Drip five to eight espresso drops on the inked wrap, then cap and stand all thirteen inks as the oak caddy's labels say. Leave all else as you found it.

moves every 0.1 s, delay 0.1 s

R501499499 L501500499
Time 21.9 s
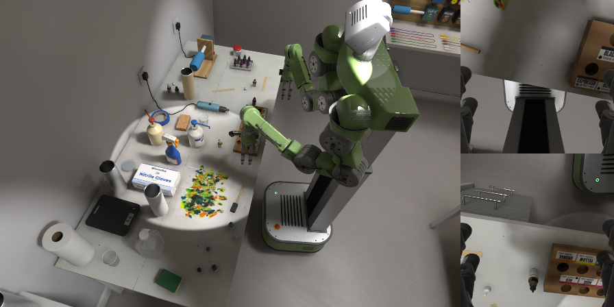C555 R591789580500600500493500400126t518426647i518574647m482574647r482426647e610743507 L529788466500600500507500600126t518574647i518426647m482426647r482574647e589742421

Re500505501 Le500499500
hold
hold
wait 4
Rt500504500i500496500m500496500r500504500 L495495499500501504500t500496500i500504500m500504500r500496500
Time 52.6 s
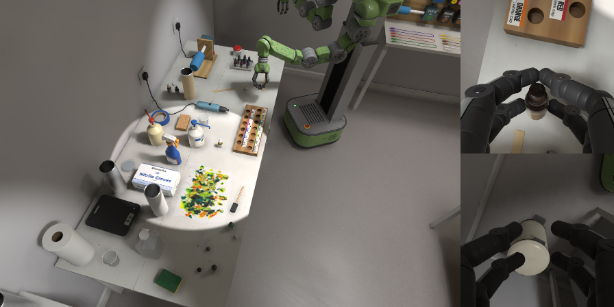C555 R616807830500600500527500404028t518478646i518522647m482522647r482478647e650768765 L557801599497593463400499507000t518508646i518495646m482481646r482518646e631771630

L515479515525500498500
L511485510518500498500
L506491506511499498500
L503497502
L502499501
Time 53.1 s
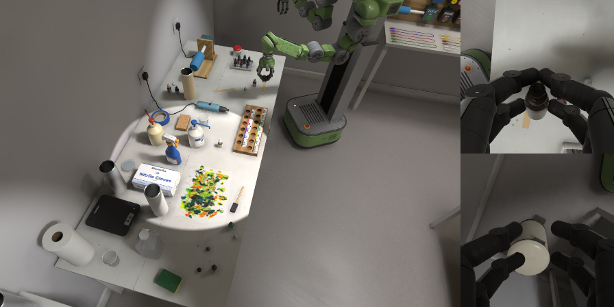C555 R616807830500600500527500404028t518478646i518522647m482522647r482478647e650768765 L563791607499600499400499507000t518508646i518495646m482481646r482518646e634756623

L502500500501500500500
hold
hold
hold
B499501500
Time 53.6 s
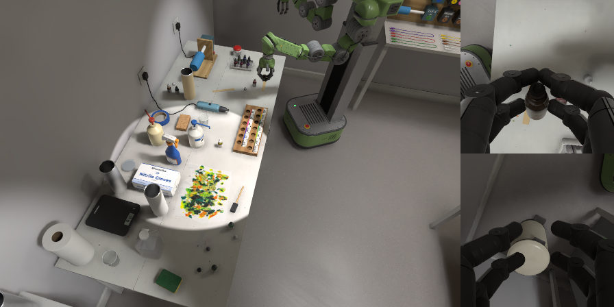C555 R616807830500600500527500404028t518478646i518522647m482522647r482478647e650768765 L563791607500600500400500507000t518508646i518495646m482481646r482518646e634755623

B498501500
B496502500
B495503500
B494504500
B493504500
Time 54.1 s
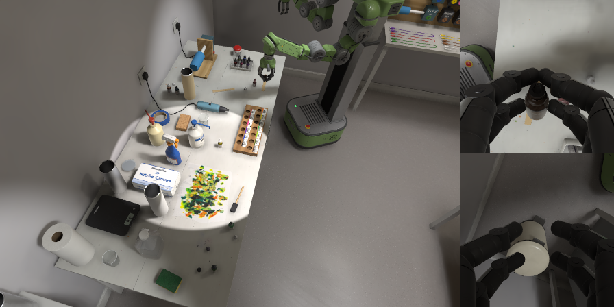C555 R618807830500600500527500404028t518478646i518522647m482522647r482478647e651768764 L565791607500600500400500507000t518508646i518495646m482481646r482518646e635755622

B491505500
B491505499
B491505499
B491505500
B491505500
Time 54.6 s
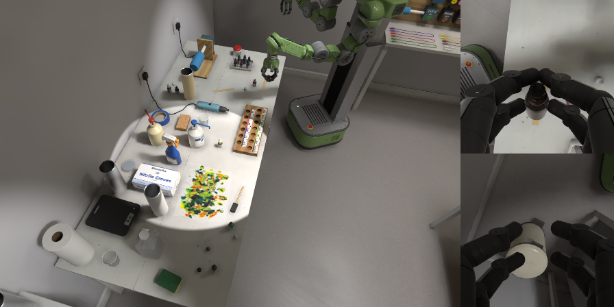C555 R623807828500600500527500404028t518478646i518522647m482522647r482478647e656768763 L570791606500600500400500507000t518508646i518495646m482481646r482518646e640755621

B492505500
B492505500
B493504500
B494504499
B495503500
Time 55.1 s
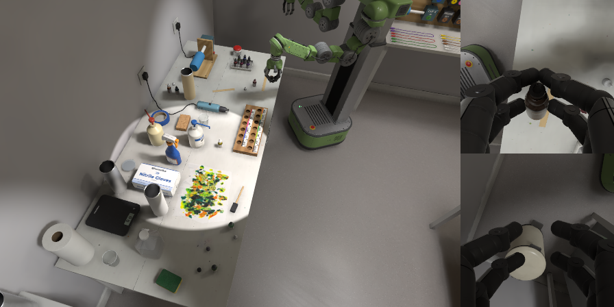C555 R628807827500600500527500404028t518478646i518522647m482522647r482478647e661768762 L574791604500600500400500507000t518508646i518495646m482481646r482518646e645755620

B496502500
hold
hold
B499501500
B498502500
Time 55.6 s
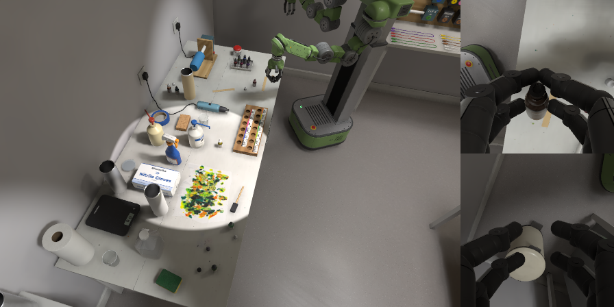C555 R629807827500600500527500404028t518478646i518522647m482522647r482478647e663768762 L576791604500600500400500507000t518508646i518495646m482481646r482518646e647755619

B496502500
R502498499 B495503500
B493504500
B492505500
B491505500
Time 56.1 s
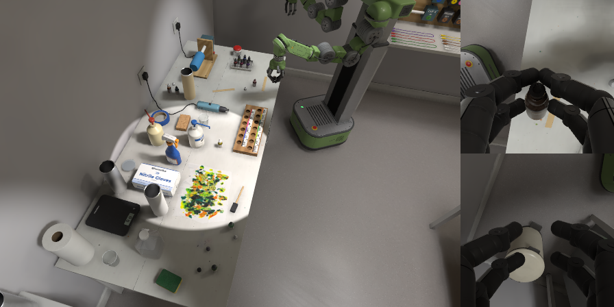C555 R632807826500600500526500404028t518478646i518522647m482522647r482478647e665768761 L578791603500600500400500507000t518508646i518495646m482481646r482518646e649755619

B491505499
B491505499
B491505500
B492505500
B492505500
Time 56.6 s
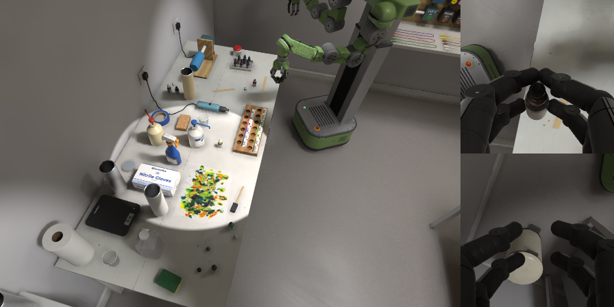C555 R637807825500600500526500404028t518478646i518522647m482522647r482478647e670768760 L584791602500600500400500507000t518508646i518495646m482481646r482518646e654755617

B492504500
B493504500
B494503500
B495503499
hold
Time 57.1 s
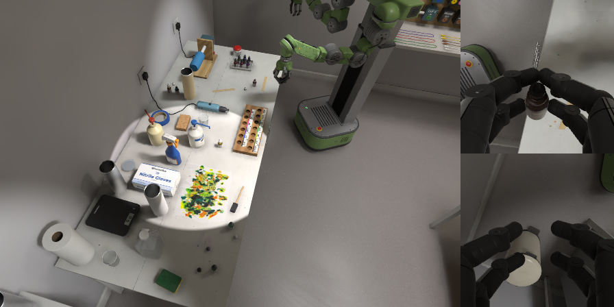C555 R642807824500600500526500404028t518478646i518522647m482522647r482478647e675768759 L588791601500600500400500507000t518508646i518495646m482481646r482518646e658755616

B499501500
B499501501
B497502500
B495503499
B493504500
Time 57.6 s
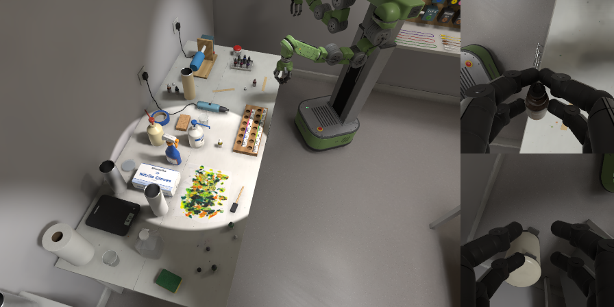C555 R643807824500600500526500404028t518478646i518522647m482522647r482478647e676768758 L589792601500600500400500507000t518508646i518495646m482481646r482518646e660755616

B493504500
hold
hold
B502503500
B504507500
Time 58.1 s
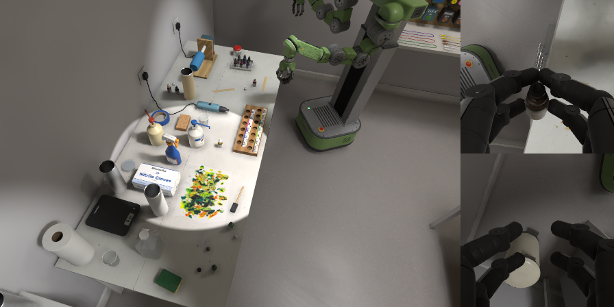C555 R646807823500600500526500403028t518478646i518522647m482522647r482478647e679768758 L592791600500600500400499507000t518508646i518495646m482481646r482518646e662755615

B507511500
B509514500
B511518501
B513522501
B516526500
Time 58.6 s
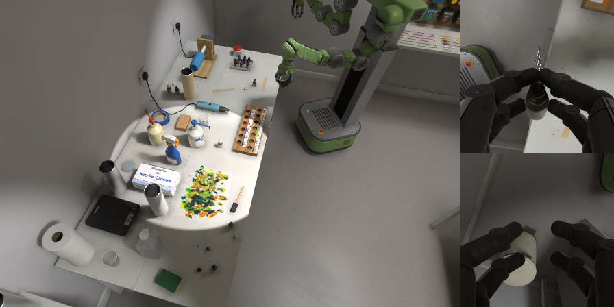C555 R643807815500600500526500404028t518478646i518522647m482522647r482478647e677768751 L589791592500600500400500507000t518508646i518495646m482481646r482518646e660755608

B518529500
B520533500
B521536501
B524539500
B526542500
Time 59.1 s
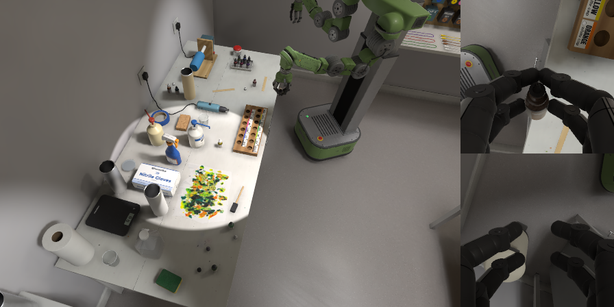C555 R638807796500600500526500404028t518478646i518522647m482522647r482478647e672768733 L584791573500600500400500507000t518508646i518495646m482481646r482518646e655755590

B527545500
B528548501
B531551501
B532553501
B533555500
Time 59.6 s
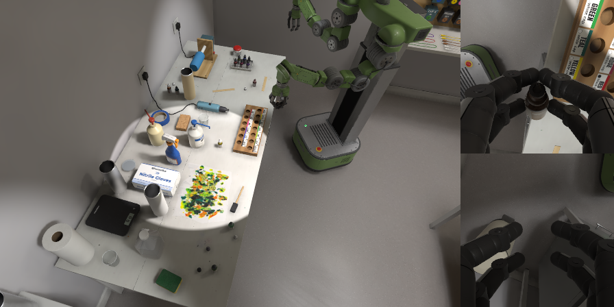C555 R629807768500600500527500404028t518478646i518522647m482522647r482478647e664768705 L576791545499600500400499507000t518508646i518495646m482481646r482518646e648755563

B535557500
B536559501
B537561501
B537562501
B539564500
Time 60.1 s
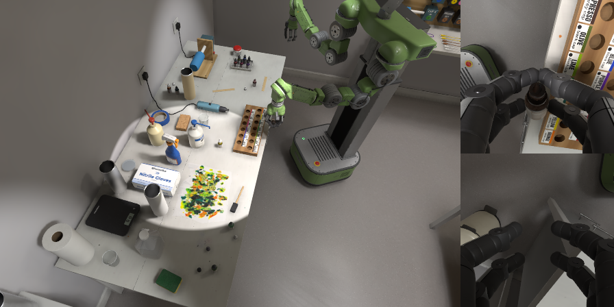C555 R619807733500600500527500404028t518478646i518522647m482522647r482478647e654768671 L566791510500600500400500507000t518508646i518495646m482481646r482518646e638755529

B539565501
B540565501
B540566501
B541567500
B540567500
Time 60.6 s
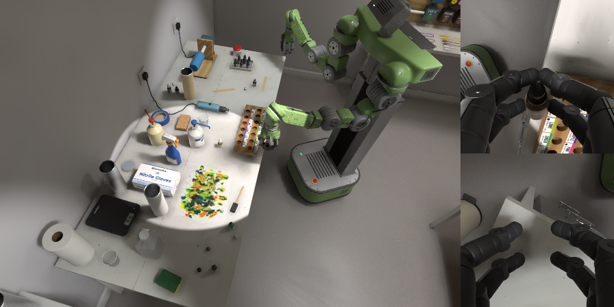C555 R608807694500600500527500404028t518478646i518522647m482522647r482478647e643768632 L555791471500600500400500506000t518508646i518495646m482481646r482518646e628755490

B541567501
B540567501
B540566501
B540566500
B540565501
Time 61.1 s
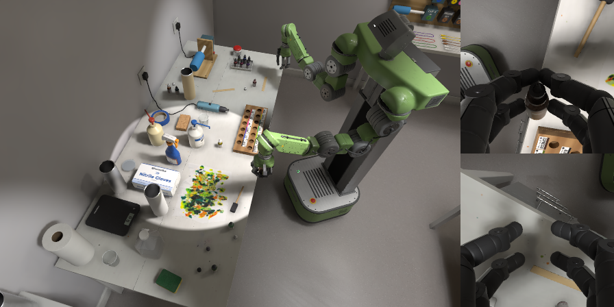C555 R597807654500600500527500404028t518478646i518522647m482522647r482478647e632768593 L545791431500600500400500506000t518508646i518495646m482481646r482518646e617755450

B538564501
B537562501
B537560500
B536558500
B534557501
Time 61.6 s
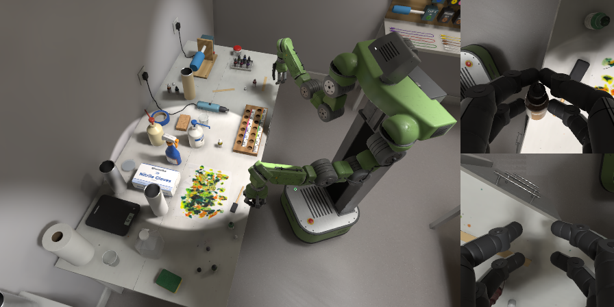C555 R586807616500600500527500404028t518478646i518522647m482522647r482478647e621768555 L535791393500600500400499506000t518508646i518495646m482481646r482518646e606755413

B533555501
B532552501
B530550500
B528547500
B527545500
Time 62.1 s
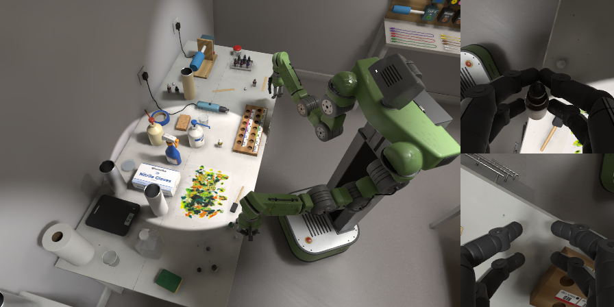C555 R577807585500600500528500404028t518478646i518522647m482522647r482478647e612768523 L526792361500600500400500506000t518508646i518495646m482481646r482518646e598755380

B526541501
L501499500 B523538501
B521535500
B519532500
B518529500
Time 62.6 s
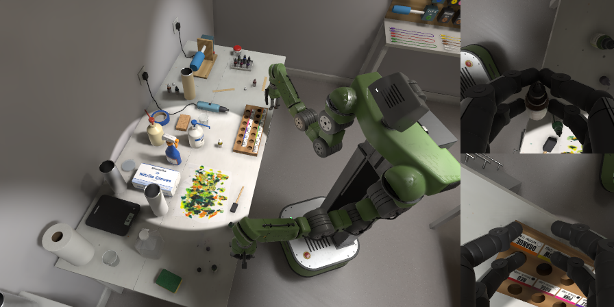C555 R571807561500600500528500404028t518478646i518522647m482522647r482478647e606768499 L520791338500600500400500506000t518508646i518495646m482481646r482518646e591755356

B515525501
B513521500
B510517500
B508513500
B506510500
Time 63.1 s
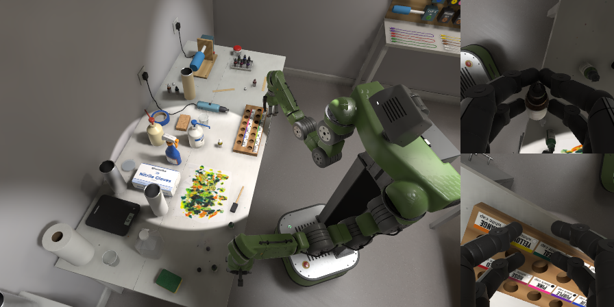C555 R567807548500600500528500404028t518478646i518522647m482522647r482478647e602768485 L516791325500600500400500506000t518508646i518495646m482481646r482518646e588755342

B504506500
hold
hold
B502499500
B504498500
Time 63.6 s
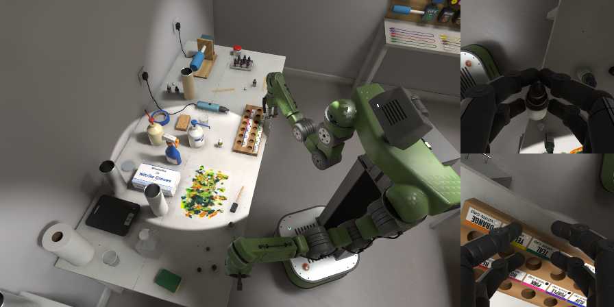C555 R566807546500600500528500404028t518478646i518522647m482522647r482478647e601768481 L516791323500600500400500506000t518508646i518495646m482481646r482518646e587755339

B505497500
B506496500
B508495500
B508495500
B508495500
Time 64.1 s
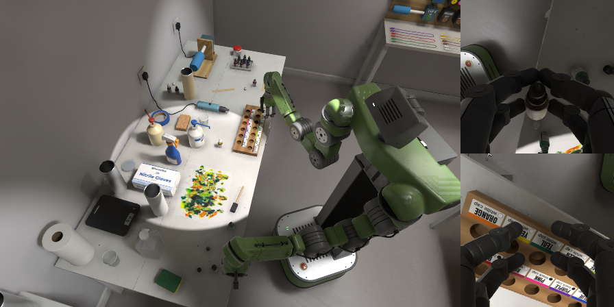C555 R563807547500600500528500404028t518478646i518522647m482522647r482478647e597768482 L512791323500600500400500506000t518508646i518495646m482481646r482518646e583755340

B509495500
B509495500
B509495500
B509495500
B508495500
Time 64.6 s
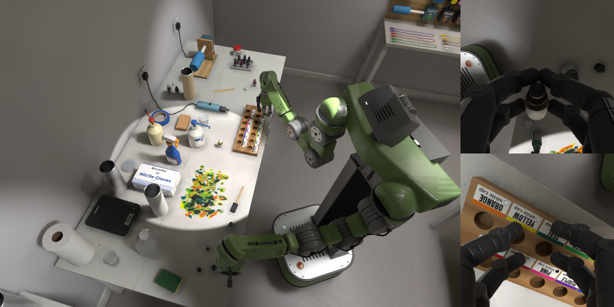C555 R557807548500600500528500404028t518478646i518522647m482522647r482478647e592768483 L507791325500600500400500506000t518508646i518495646m482481646r482518646e578755341

B507496500
B506496500
B505497500
B503498501
B502499500
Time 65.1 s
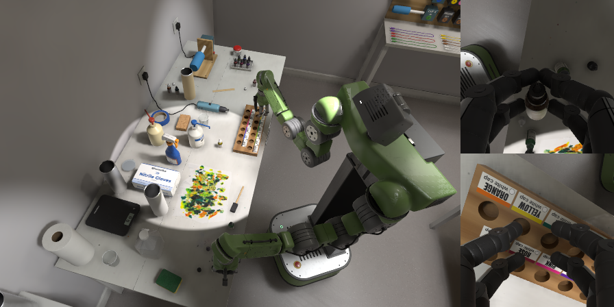C555 R554807549500600500528500404028t518478646i518522647m482522647r482478647e588768484 L503791326500600500400500506000t518508646i518495646m482481646r482518646e574755342

hold
B501499500
B502499501
B504498500
B505497500
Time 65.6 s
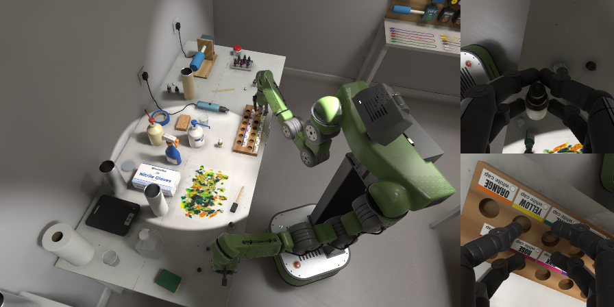C555 R553807549500600500528500404028t518478646i518522647m482522647r482478647e587768485 L503791326500600500400500505000t518508646i518495646m482481646r482518646e573755342

B506496500
B507495500
B509495500
B509495500
B509495500
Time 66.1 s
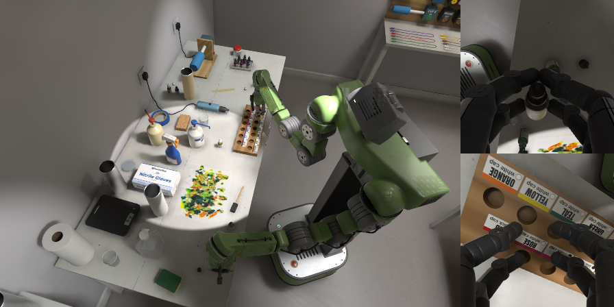C555 R548807551500600500528500404028t518478646i518522647m482522647r482478647e583768486 L498791327500600500400500505000t518508646i518495646m482481646r482518646e569755343

B509494500
B509495500
B508495500
B508495500
B507495500
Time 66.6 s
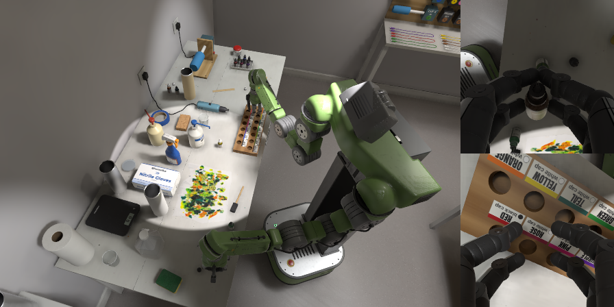C555 R543807552500600500528500404028t518478646i518522647m482522647r482478647e578768487 L493791328500600500400500506000t518508646i518495646m482481646r482518646e564755345

B506497500
B504498500
B503498500
hold
B502499500
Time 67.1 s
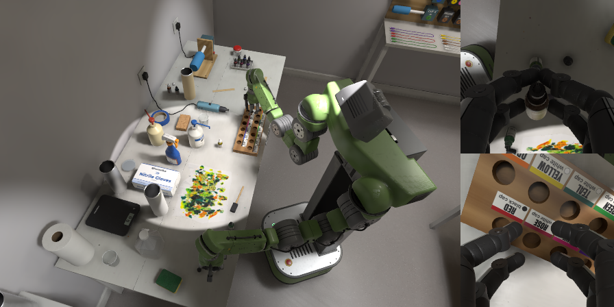C555 R540807553500600500528500404028t518478646i518522647m482522647r482478647e575768488 L490791329500600500400500505000t518508646i518495646m482481646r482518646e561755345

B503499500
B505497500
B506496500
B507496500
B505497500
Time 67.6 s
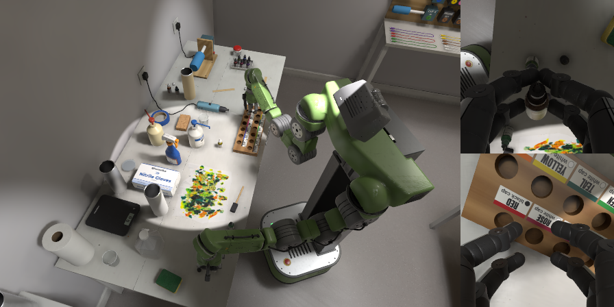C555 R538807553500600500528500404028t518478646i518522647m482522647r482478647e573768489 L488791330500600500400500505000t518508646i518495646m482481646r482518646e559755346

hold
hold
hold
hold
hold
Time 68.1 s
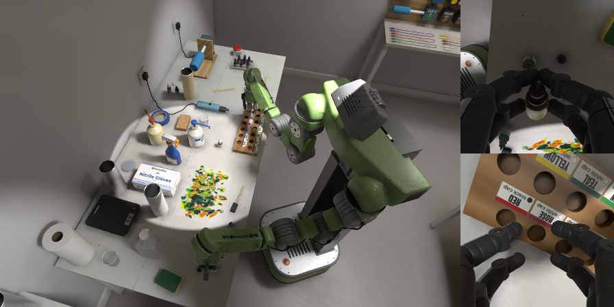C555 R537807554500600500528500404028t518478646i518522647m482522647r482478647e572768489 L487791330499600500400499505000t518508646i518495646m482481646r482518646e558755346

hold
hold
L500499504501494502500
Re500501500 L499500510502486504500e506499505
L496501519503475507500
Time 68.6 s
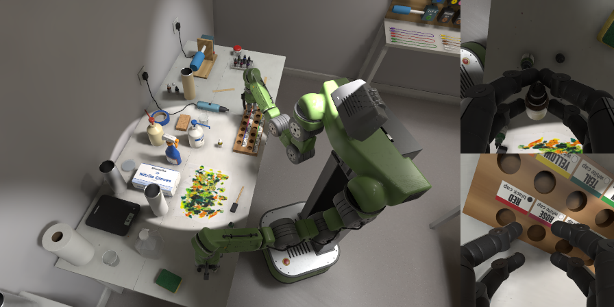C555 R537807554500600500528500404028t518478646i518522647m482522647r482478647e572768489 L486791331498600501400498499000t518508646i518495646m482481646r482518646e558756347

L493500526505466509500
L491501531508459511500
L491500532510455511500
L492501532513454511500
L493500531516455511500
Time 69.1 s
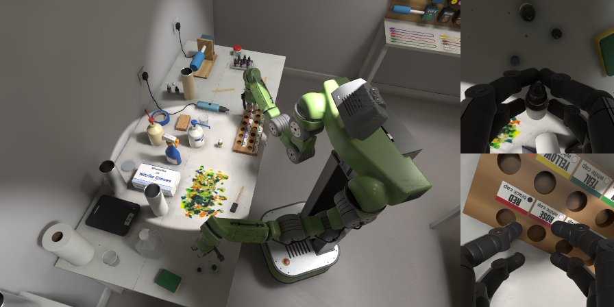C555 R537807554500600500528500404028t518478646i518522647m482522647r482478647e571768489 L481792346478598505425487436000t518508646i518495646m482481646r482518646e565759352

L494501531518455510500
L494501529520456509500
L495502529522457509500
L497502529524458508500
Re500499500 L499503529526460508500e520521509
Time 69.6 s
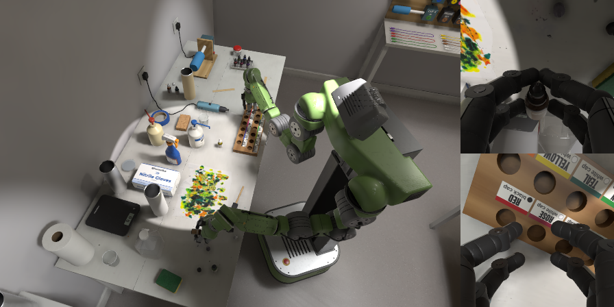C555 R537807554500600500528500404028t518478646i518522647m482522647r482478647e571768489 L477793363455589511496510401000t518508646i518495646m482481646r482518646e575766358

Re500498500 L499504530528461508500e521523508
L500506531531462507500
L500505531532463507500
L501507531534465506500
L501508533536466506500
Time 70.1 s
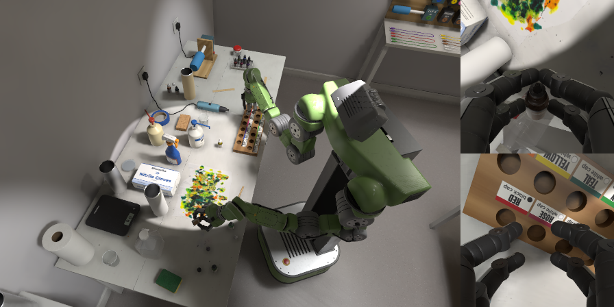C555 R537807554500600500528500404028t518478646i518522647m482522647r482478647e571767489 L475795379435574516552559439000t518508646i518495646m482481646r482518646e586776363

L501509535537468505500
L501510536538470505500
L500511537541472505500
L499510538542474505500
L499510539543476504500
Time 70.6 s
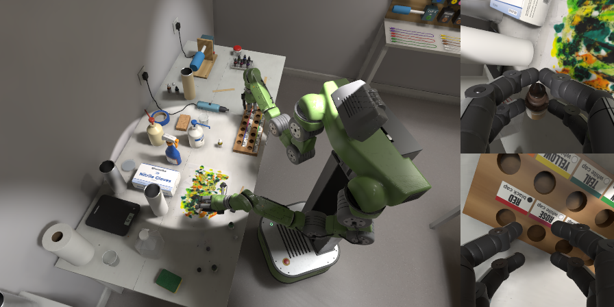C555 R537807554500600500528500404028t518478646i518522647m482522647r482478647e571767489 L474800398419555520559578523000t518508646i518495646m482481646r482518646e597783365

L499510541544478504500
L498509542545480503500
L497508543546482503500
L497507540543485503500
L497505535538489503500
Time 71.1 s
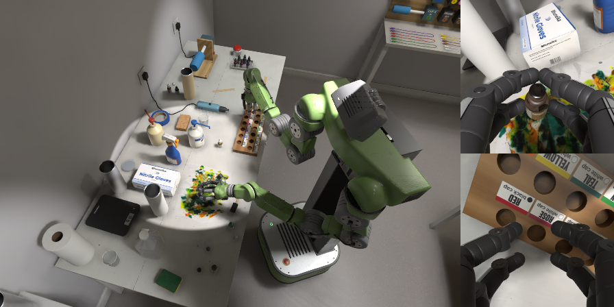C555 R537807554500600500528500404028t518478646i518522647m482522647r482478647e571767489 L472804421408533523534533588000t518508646i518495646m482481646r482518646e598790370

L498502525528493502500
L499501514517496501500
L501500506508498500500
L501499501
hold
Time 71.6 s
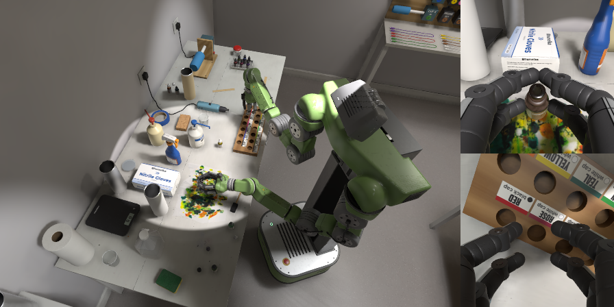C555 R537807554500600500528500404028t518478646i518522647m482522647r482478647e572767489 L471805430405523524524500597000t518508646i518495646m482481646r482518646e596795374

hold
hold
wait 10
L501499499498500501500
L501500496490502503500
L500500493479505506500
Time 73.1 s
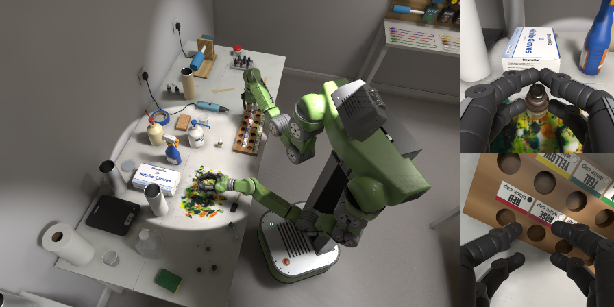C555 R537807554500600500528500404028t518478646i518522647m482522647r482478647e572767489 L471805430405523523524503597000t518508646i518495646m482481646r482518646e595795374

L498499489465508510500
L497498487455510512500
L496497486450511513500
L496496487448512514500
L497495489449511514500
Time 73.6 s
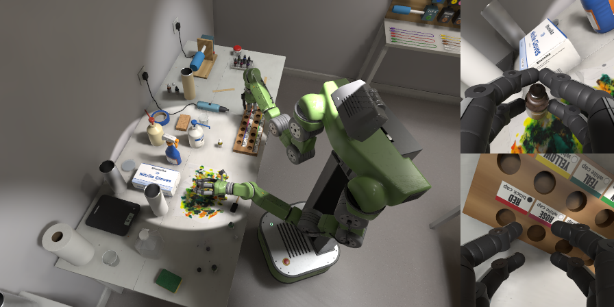C555 R537807554500600500528500404028t518478646i518522647m482522647r482478647e572767489 L469805424405521523531569565000t518508646i518495646m482481646r482518646e596793372

Re500501501 L497493490449511514500e499485498
L497493492448511513500
L497492494448511513500
L499494497448510513500
L499492500449510514500
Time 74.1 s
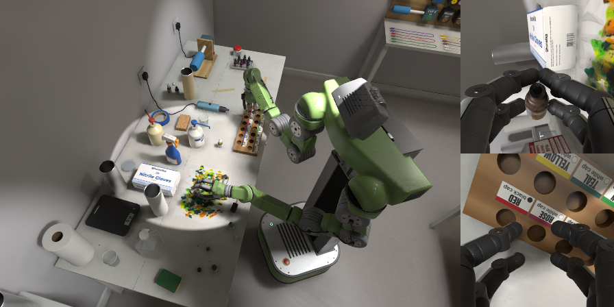C555 R537807554500600500528500404028t518478646i518522647m482522647r482478647e571768489 L467802420405520523514596475000t518508646i518495646m482481646r482518646e596786371

L501494503449510514500
L501495506449510514500
L502496508449510513500
L502497508450509513500
L503499506459507511500
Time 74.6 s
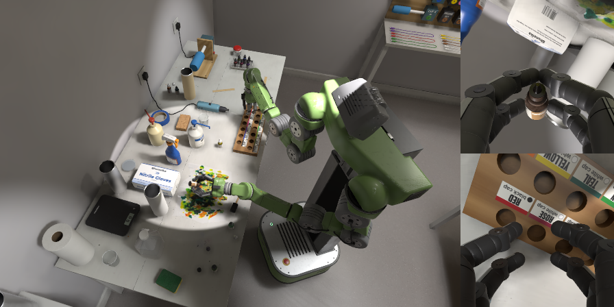C555 R537807554500600500528500404028t518478646i518522647m482522647r482478647e571768489 L467799423404518523484537408000t518508646i518495646m482481646r482518646e595781372

L503500504471505508500
L503499502484503504500
L504499500
L505499499
L505499499
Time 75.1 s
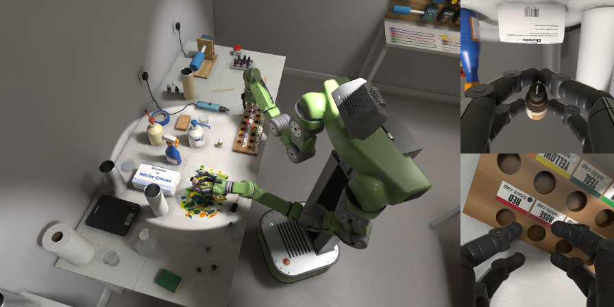C555 R537807554500600500528500404028t518478646i518522647m482522647r482478647e571768489 L468800425404517523476499403000t518508646i518495646m482481646r482518646e595778373

L504499499
L505499499
L505499500
L505499501
L504499501
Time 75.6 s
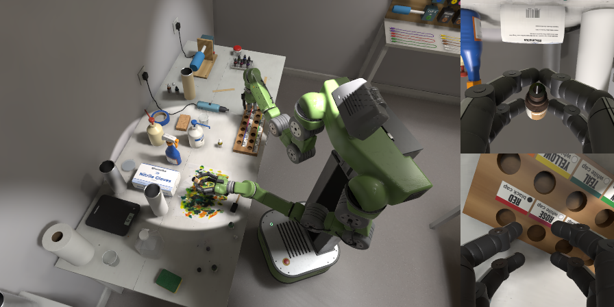C555 R537807554500600500528500404028t518478646i518522647m482522647r482478647e571768489 L470800425404517523476500403000t518508646i518495646m482481646r482518646e597779372

L504499501
L505499501
L505500501
L504499501
L504499501
